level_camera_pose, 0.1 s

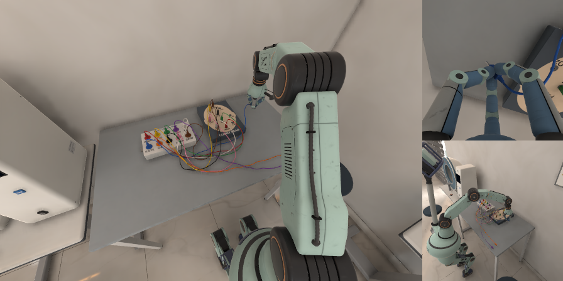R 236 514 646, 10 99 12, -98 12 -14, 3, tips 0 -5 144, 11 5 146, -11 5 146. Base. Head -22 52. Camera 629, 0 79 61, 100 0 0
R559629411510599512402512486003t500500500i500500500m500500500 B500500500 E500500

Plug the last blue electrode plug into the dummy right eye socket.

R552628414495599510401496491000t500506497i478494487m522494487
